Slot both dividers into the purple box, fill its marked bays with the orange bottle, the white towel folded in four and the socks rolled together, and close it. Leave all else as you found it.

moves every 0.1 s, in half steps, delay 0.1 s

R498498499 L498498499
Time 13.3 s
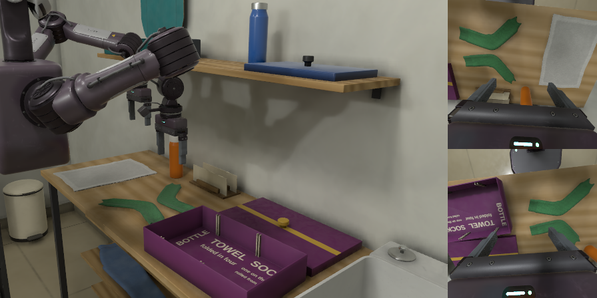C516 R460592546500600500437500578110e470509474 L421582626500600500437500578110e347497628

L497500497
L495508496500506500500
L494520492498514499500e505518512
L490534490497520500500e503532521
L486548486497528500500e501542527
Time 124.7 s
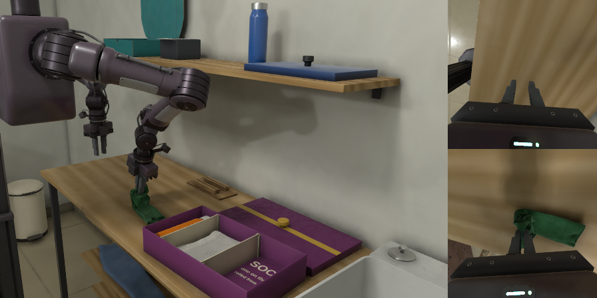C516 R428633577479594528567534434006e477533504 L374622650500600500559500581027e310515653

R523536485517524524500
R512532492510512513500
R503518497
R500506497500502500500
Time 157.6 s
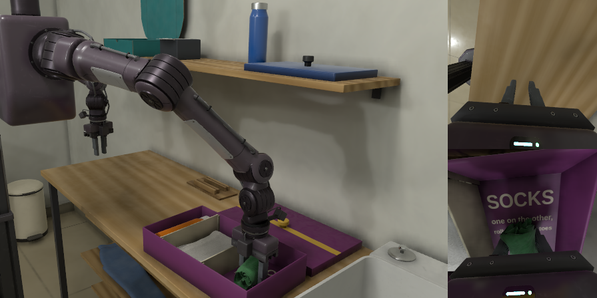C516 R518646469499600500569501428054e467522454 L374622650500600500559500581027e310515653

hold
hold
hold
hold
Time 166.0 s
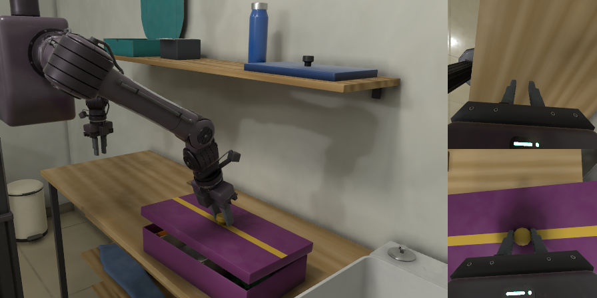C516 R500617492527592530569504428035e435513427 L374622650500600500559500581027e310515653

R500508500
R497508500
R496508499
R494506501
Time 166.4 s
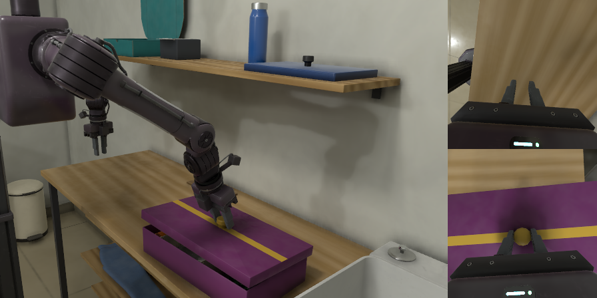C516 R500619492526592530569504428035e437513427 L374622650500600500559500581027e310515653

R492504501
R487502500
R488500498
R487500500
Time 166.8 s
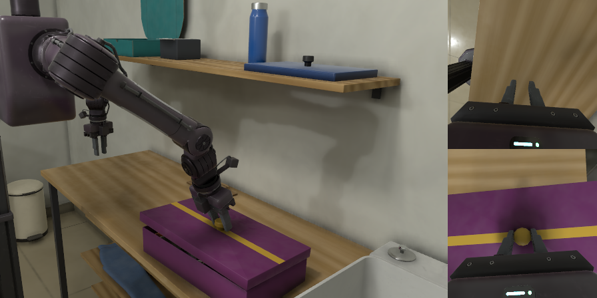C516 R499621492527591530569503428035e437513427 L374622650500600500559500581027e310515653

R489502501
R492506501
R494508501
R494508501
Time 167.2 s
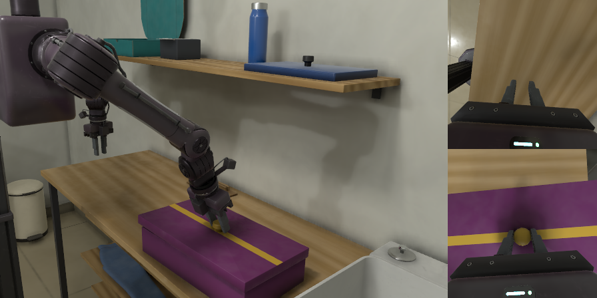C516 R498622492527591530569503428035e437513427 L374622650500600500559500581027e310515653

R497508500501500498500
R496508499503500497500
R496506499503500497500
R496506499501500496500
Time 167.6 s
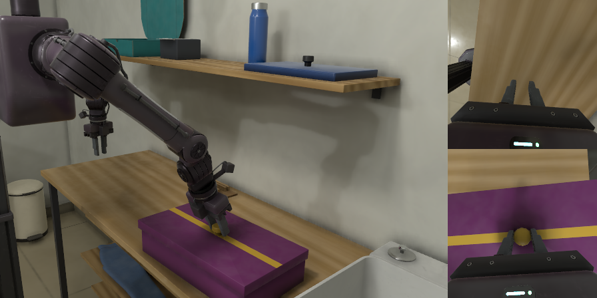C516 R497624492529591530569502428035e438513428 L374622650500600500559500581027e310515653

R497508500501500496500
R498508499
R500508500503500497500
R498508499501500496500
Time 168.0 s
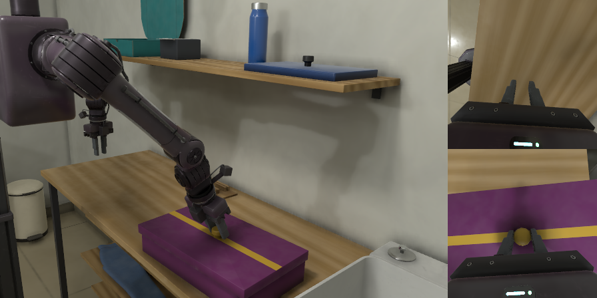C516 R498626492531590531569501428035e438513428 L374622650500600500559500581027e310515653

R498506499
hold
hold
hold
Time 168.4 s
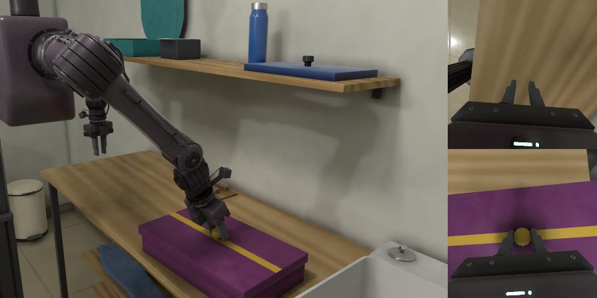C516 R498627492532589532569501428035e439513428 L374622650500600500559500581027e310515653

R498498499500500500500
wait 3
R500500500500500500535
hold
R498500499500498497500
hold
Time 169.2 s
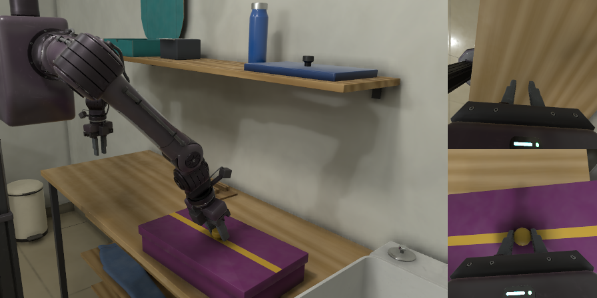C516 R498627492532589532569501428035e439513428 L374622650500600500559500581027e310515653

R498500499498500499500
hold
hold
hold
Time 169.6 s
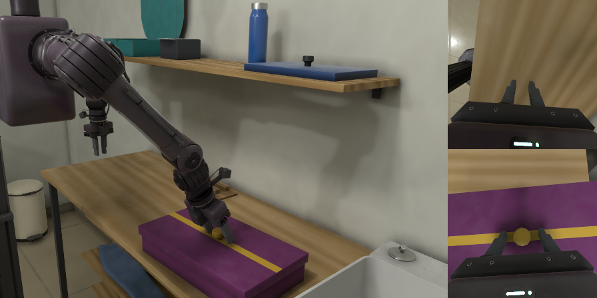C516 R498628492533589531570500428070e439513428 L374622650500600500559500581027e310515653

hold
hold
R495492496
R489476491
R478456482
